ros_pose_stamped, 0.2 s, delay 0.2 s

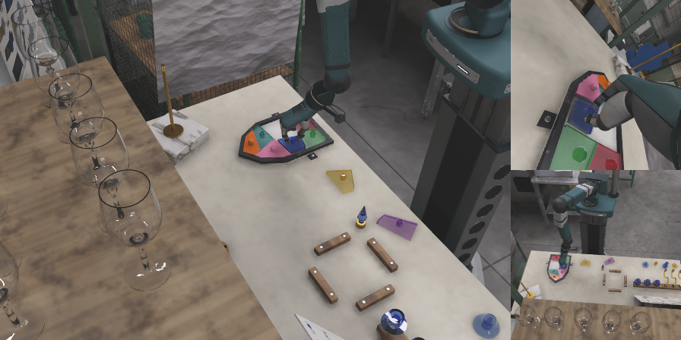R 466 -148 36, -3 -14 -99, 98 -18 0, 5, tips 16 32 124, 16 59 126, 6 45 63. Camera 989 911 1151, -24 -64 -73, -93 37 -1
pose: {position: {x: 0.4659, y: -0.1481, z: 0.0361}, orientation: {x: 0.767, y: 0.638, z: -0.054, w: 0.044}}
gripper: {position: 0.0054}
thumb: {thumb_x: 0.0159, thumb_y: 0.0318, thumb_z: 0.1243}
index: {index_x: 0.0161, index_y: 0.0591, index_z: 0.1259}
middle: {middle_x: 0.0064, middle_y: 0.0452, middle_z: 0.0628}

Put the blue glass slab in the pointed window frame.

pose: {position: {x: 0.4643, y: -0.1408, z: 0.0359}, orientation: {x: 0.763, y: 0.643, z: -0.053, w: 0.045}}
gripper: {position: 0.0000}
thumb: {thumb_x: 0.0174, thumb_y: 0.0435, thumb_z: 0.1207}
index: {index_x: 0.0176, index_y: 0.0483, index_z: 0.1225}
middle: {middle_x: 0.0064, middle_y: 0.0452, middle_z: 0.0626}
